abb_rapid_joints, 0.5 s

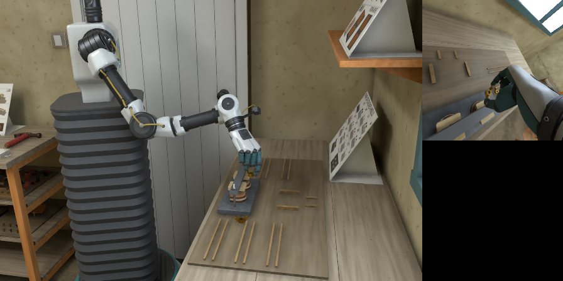R joints 25 22 77 -12 -85 59, 511 -483 942, 0 0 -100, 40 -92 -1, 22, tips 15 21 125, 15 72 125, 7 45 63, -10 42 56, -22 42 51. Torso joints 440. Base. Camera 262 -1741 1486, 9 94 -32, 99 -11 -4
MoveAbsJ [25.0,21.8,77.5,-11.8,-84.6,59.4], vmax, fine, tool0;
g_MoveTo 22.4;
Set_thumb [15.0,21.2,124.7];
Set_index [15.1,72.5,125.2];
Set_middle [6.6,44.8,63.0];
Set_ring [-10.4,42.5,55.8];
Set_little [-21.9,41.7,50.6];
Set_torso [439.9];
Set_base [0.0,0.0,0.0];

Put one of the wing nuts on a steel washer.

MoveAbsJ [27.9,23.0,72.9,-17.4,-101.6,85.6], vmax, fine, tool0;
g_MoveTo 7.1;
Set_thumb [15.2,30.3,122.7];
Set_index [16.1,63.1,123.6];
Set_middle [6.6,44.8,62.9];
Set_ring [-10.6,42.7,55.6];
Set_little [-21.5,41.7,50.5];
